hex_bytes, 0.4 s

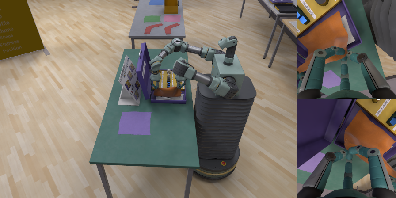R 19 1211 1541, 0 100 0, 100 0 -7, 0, tips 0 0 146, 14 7 139, 0 9 147. L 228 1207 1526, 0 100 0, 100 0 -8, 0, tips 0 0 146, 13 -5 139, -1 -9 147. Base. Camera 1354, -2 66 75, 100 4 0

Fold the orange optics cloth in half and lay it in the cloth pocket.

73780A8C7800800800CB580080080080080080080080080073E7FC8CC800800800CC3800800800800800800800800800800800800
